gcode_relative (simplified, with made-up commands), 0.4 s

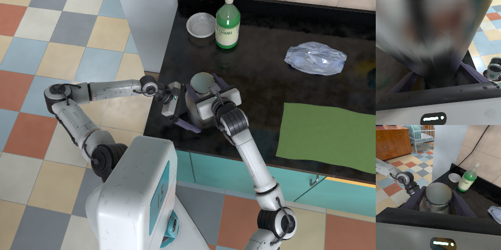R 421 335 298, 15 84 -53, 99 -17 0, 82. L 406 338 48, 49 -50 -71, -71 -70 0, 122. Camera 128 -137 1279, 16 35 -92, 83 -55 -6

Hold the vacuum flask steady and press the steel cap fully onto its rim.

T1 G91 G1 X-0.3 Y-0.4 Z-1.6 A-0.1 B0.1 C0.2 S112.1
T2 G91 G1 X0.0 Y0.0 Z0.0 A0.0 B0.0 C-0.1 S128.0
